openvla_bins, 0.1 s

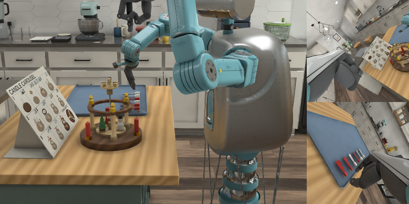R -100 -78 1836, 21 92 34, -27 -28 92, 14, tips 15 26 124, 15 67 126, 6 44 74. L -67 -215 1116, -22 89 40, 86 37 -34, 0, tips 21 -44 80, 17 -47 124, 6 -43 74. Base. Camera 626, 0 -96 -30

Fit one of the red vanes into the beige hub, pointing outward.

131 136 142 128 140 129 35 128 128 128 128 130 128 128 128 128 128 128 128 128 128 128 0 128 128 128 128 128 128 128 128 128 128 128 128
